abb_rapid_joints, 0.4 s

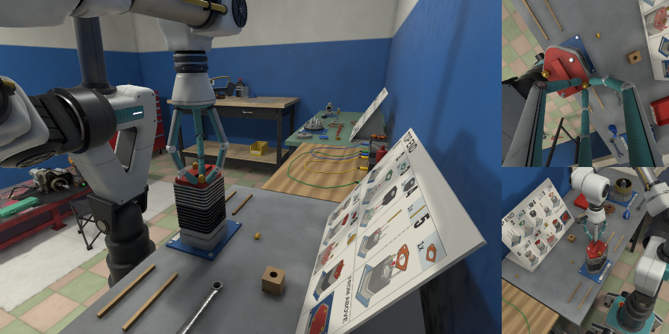R joints 126 35 -91 123 -61 90 -34, 325 -45 185, 0 0 -100, 52 -85 0, 18, tips 0 -15 200, 13 8 200, -14 8 200. Torso joints 260. Camera 612 -451 392, -37 86 -36, 92 39 -2
MoveAbsJ [126.2,35.3,-91.3,123.2,-61.3,90.3,-33.9], vmax, fine, tool0;
g_MoveTo 18.1;
Set_thumb [0.0,-15.1,199.9];
Set_index [13.3,7.6,199.7];
Set_middle [-13.9,7.6,200.0];
Set_torso [260.3];

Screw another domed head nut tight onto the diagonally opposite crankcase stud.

MoveAbsJ [125.6,35.4,-90.8,123.3,-61.5,90.5,-36.2], vmax, fine, tool0;
g_MoveTo 0.0;
Set_thumb [0.0,-1.1,194.9];
Set_index [-2.7,-1.4,192.7];
Set_middle [3.1,-2.4,193.0];
